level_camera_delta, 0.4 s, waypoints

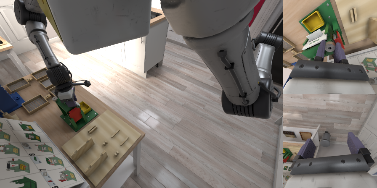R 476 407 518, -2 100 7, 91 4 -41, 94. L -344 557 472, 0 100 0, 23 0 -97, 27. Base. Camera 721, 2 72 69, 100 -3 0

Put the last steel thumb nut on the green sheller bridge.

R500500500 L500502500500612500473
